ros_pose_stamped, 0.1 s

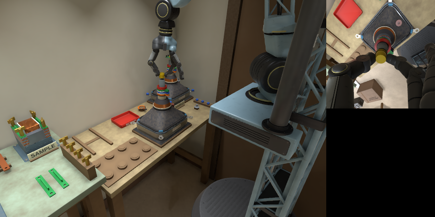R 500 179 321, 7 7 -100, -67 -73 -10, 18, tips 0 -21 175, 30 99 175, 0 20 177, -30 97 175. Camera -208 834 646, 64 -60 -48, -69 -73 -1
pose: {position: {x: 0.4996, y: 0.1790, z: 0.3213}, orientation: {x: -0.930, y: 0.363, z: -0.017, w: 0.047}}
gripper: {position: 0.0179}
thumb: {thumb_x: 0.0000, thumb_y: -0.0212, thumb_z: 0.1747}
index: {index_x: 0.0303, index_y: 0.0993, index_z: 0.1747}
middle: {middle_x: 0.0000, middle_y: 0.0200, middle_z: 0.1774}
ring: {ring_x: -0.0303, ring_y: 0.0966, ring_z: 0.1752}

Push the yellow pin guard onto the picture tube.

pose: {position: {x: 0.4994, y: 0.1786, z: 0.3126}, orientation: {x: -0.930, y: 0.364, z: -0.018, w: 0.047}}
gripper: {position: 0.0032}
thumb: {thumb_x: 0.0000, thumb_y: 0.0008, thumb_z: 0.1652}
index: {index_x: 0.0303, index_y: 0.0963, index_z: 0.1756}
middle: {middle_x: 0.0000, middle_y: -0.0164, middle_z: 0.1589}
ring: {ring_x: -0.0303, ring_y: 0.0931, ring_z: 0.1767}
